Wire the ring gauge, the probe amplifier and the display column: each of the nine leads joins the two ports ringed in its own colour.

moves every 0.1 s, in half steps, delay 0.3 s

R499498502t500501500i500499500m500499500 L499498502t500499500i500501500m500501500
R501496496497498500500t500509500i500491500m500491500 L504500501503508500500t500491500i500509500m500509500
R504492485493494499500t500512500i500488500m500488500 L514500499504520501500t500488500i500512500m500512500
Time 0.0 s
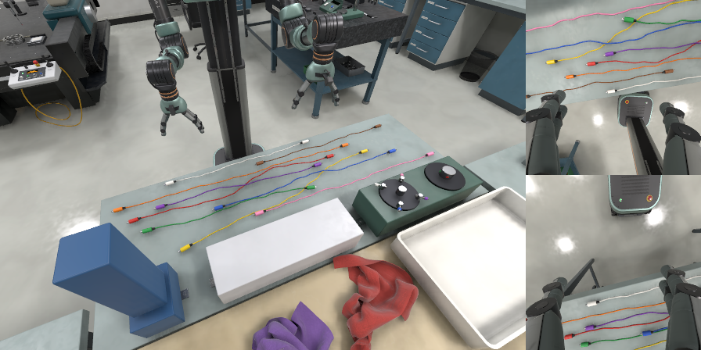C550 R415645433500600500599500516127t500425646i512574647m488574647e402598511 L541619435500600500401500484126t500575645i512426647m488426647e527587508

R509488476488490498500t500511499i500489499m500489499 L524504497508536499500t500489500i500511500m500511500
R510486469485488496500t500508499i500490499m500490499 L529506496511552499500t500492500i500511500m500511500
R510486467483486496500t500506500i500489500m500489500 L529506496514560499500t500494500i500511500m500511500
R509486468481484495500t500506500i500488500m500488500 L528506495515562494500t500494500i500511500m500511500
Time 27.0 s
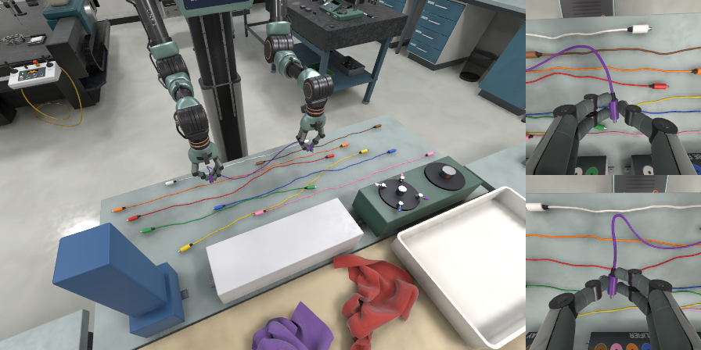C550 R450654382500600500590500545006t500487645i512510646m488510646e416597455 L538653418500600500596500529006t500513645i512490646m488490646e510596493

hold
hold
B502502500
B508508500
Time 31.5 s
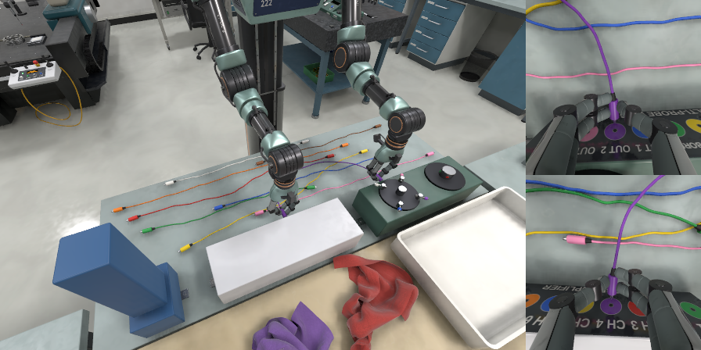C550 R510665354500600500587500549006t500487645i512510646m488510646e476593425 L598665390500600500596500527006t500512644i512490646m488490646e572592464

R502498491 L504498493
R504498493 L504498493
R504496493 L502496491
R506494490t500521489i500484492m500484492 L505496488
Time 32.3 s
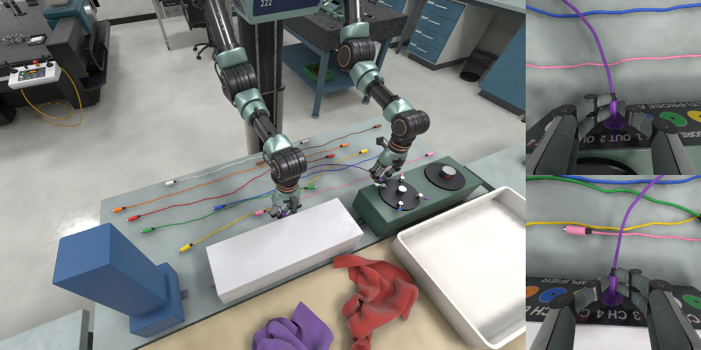C550 R512665350500600500587500549006t500487645i512510646m488510646e478590420 L599665386500600500596500528006t500512644i512490646m488490646e574589459

R512494471m500478489 L512494473i500521489
R513492466 L511496475
hold
Lt500475485i500520490m500520490
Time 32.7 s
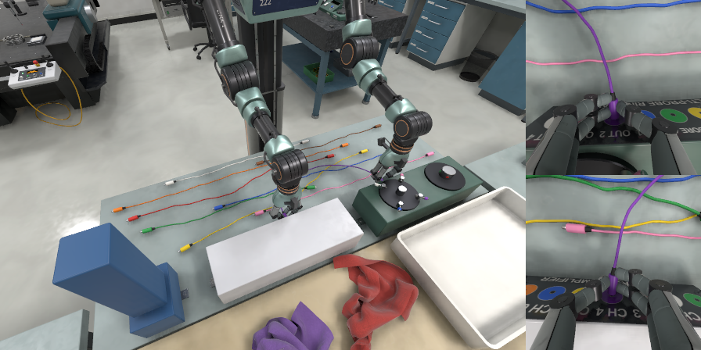C550 R512665349500600502587500549006t500488645i512510646m488510646e479587416 L600665384500600500596500528005t500512644i512490646m488490646e576586456

R506496484 L506496484
R502498494 L502498494
R500498500 L500498500
R499498504 L497498503
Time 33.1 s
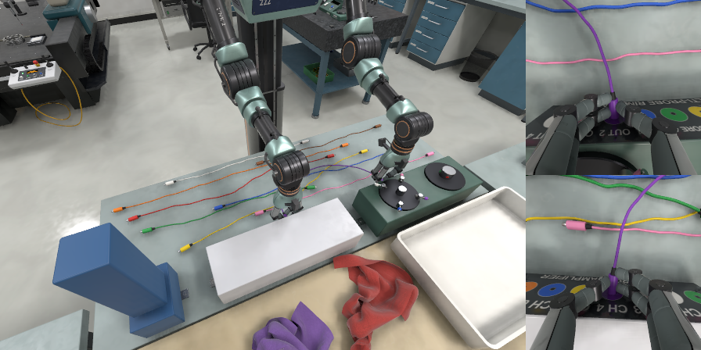C550 R512665348499600502587500549006t500488645i512510646m488510647e480586414 L600665384500600501596500528005t500512644i512490646m488490646e577585455

L497498503
hold
hold
Rt500524486i500481490m500481490 Lt500487494i500510496m500510496
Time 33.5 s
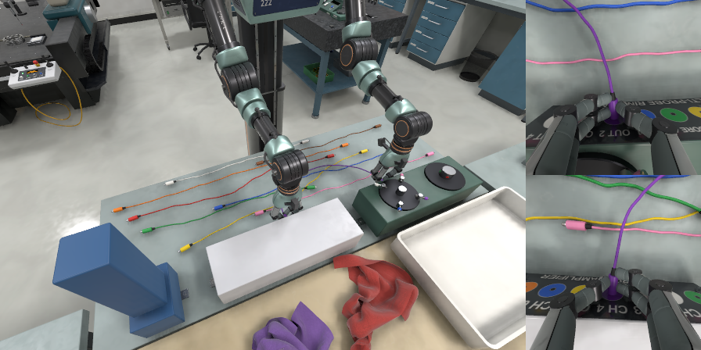C550 R512665348500600500587500549006t500488645i512510646m488510647e479589418 L600665385500600499596500528005t500511644i512490646m488490646e575588458

Rt500511494i500493496m500493495 Lt500501500i500501500m500501500
Rt500495499i500507499m500507499 Lt500501500i500499500m500499500
Rt500489501i500512500m500511500 Lt500502500i500497500m500497500
Rt500489502i500512501m500512501 Lt500502500i500496500m500496500
R499498504i500508501m500507501 Lt500507500i500491500m500491500
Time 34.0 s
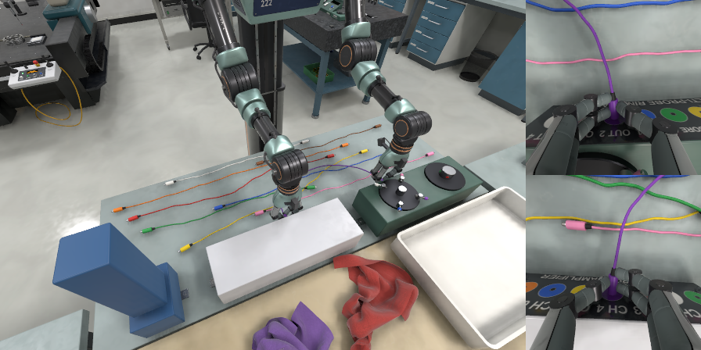C550 R512665348500600500587500549006t500487645i512510646m488511646e478589419 L600665385500600499596500528007t500513644i512489646m488490646e575588459

Rt500498500i500503500 Lt500510500i500492500m500491500
Lt500506500
Lt500502501
Lt500500501
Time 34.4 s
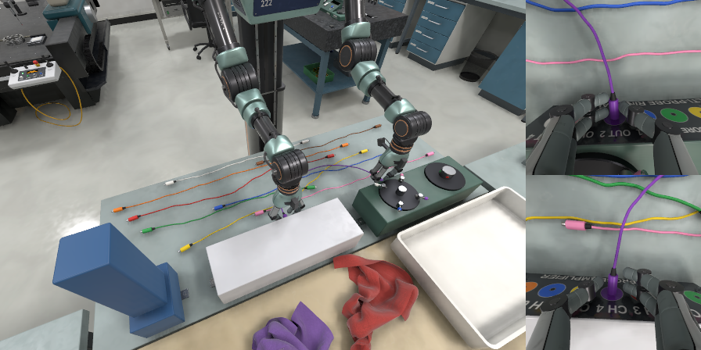C550 R512665348500600500587500549028t500477646i512522646m488522646e478589419 L600665385500600499596500528015t500517645i512484646m488485646e575588459

R496486507 L499492504i500499500
R493464518 L498482509
R482448534500506500500 L496470515500496500500
R466442555500516500500 L491462524500488500500
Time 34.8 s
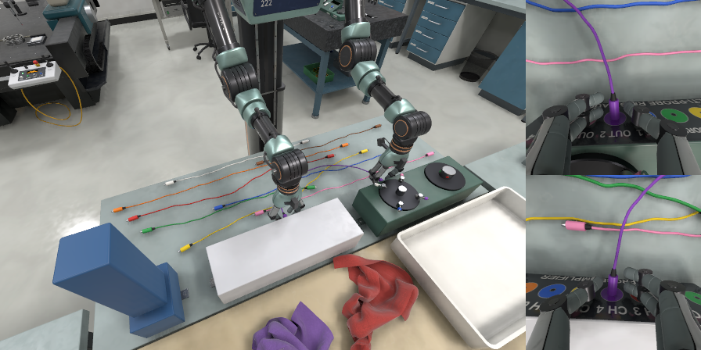C550 R512665348500600500587500549029t500477645i512522646m488522646e478589419 L600665385500600499596500528027t500523645i512479646m488478646e575588459

R449450554500532500500 L488464529500476500500
R437460525500552500500 L487472531500460500500
R433470496502568501500 L487478528500448500500
R440480481503570500500 L489482522502446501500
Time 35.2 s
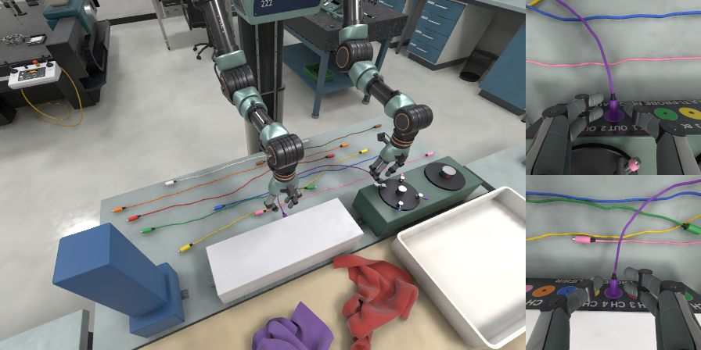C550 R509656355501600500590500544029t500477645i512523646m488522646e475595428 L599660387500600499595500532028t500523646i512478646m488478646e572591463

R444484476501570498500 L493482520502444501500
R446482478500572500500 L496480520502442501500
R446482480500574500500 L497476519500442500500
R449482483500572500500 L499474517500444500500
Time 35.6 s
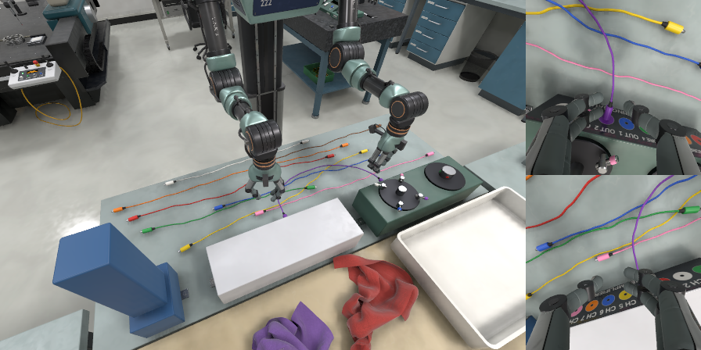C550 R495649356500600500600500500029t500477645i512523646m488522646e464597430 L596655393500600499578500562028t500523646i512478646m488478646e569594468

R447482482500572500500 L500472513500446500500
R446482478500572500500 L504472508502444501500
R444482476500572500500 L503470505502444501500
R441482477500568500500 L506468502500448500500
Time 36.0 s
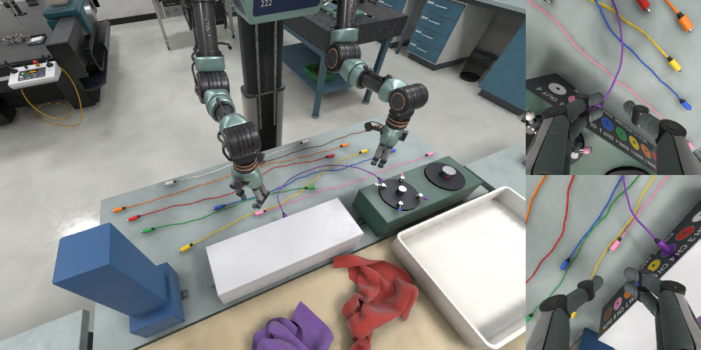C550 R484646351501600500586499449029t500477645i512523646m488522646e454596425 L596650396500600499545500589028t500523646i512478646m488478646e567596471

R441482479500556500500 L506468502500456500500
R449482483500538500500 L506472505500470500500
R465486489500522500500 L505480504500484500500
R483492496 L503490503500494500500
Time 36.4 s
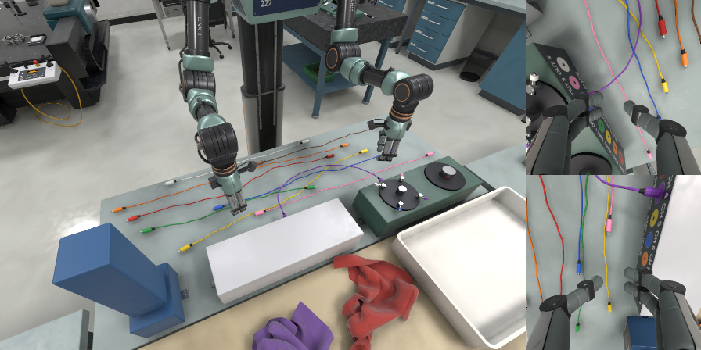C550 R471642345500600500547499412029t500477645i512523646m488522646e444593420 L596644397500600500505500600028t500523646i512478646m488478646e567596471

R497496500
hold
hold
hold
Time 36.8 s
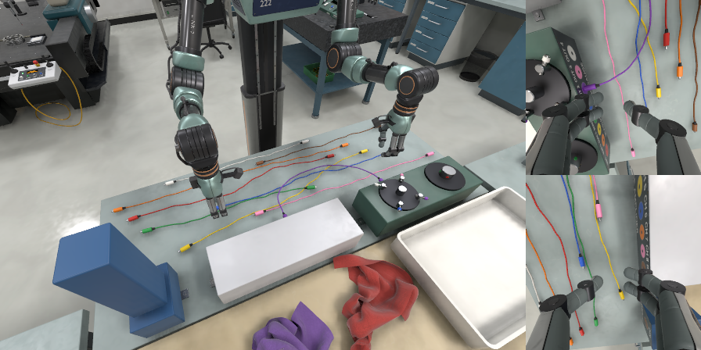C550 R463640342500600500529500404029t500477645i512523646m488522646e438590418 L597640398500600500490500599028t500523646i512478646m488478646e568595470

hold
B497495500
B492486500
B486475501
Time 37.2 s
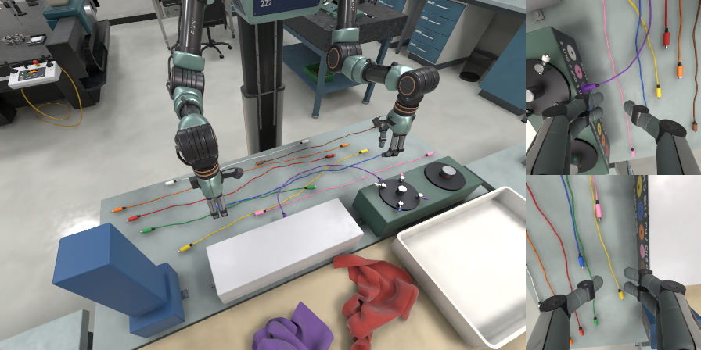C550 R463640342500600500530500405029t500477645i512523646m488522646e438590418 L597640398500600500490500600028t500523646i512478646m488478646e568595470

B480464501
B475455501
B471449501
B469446501
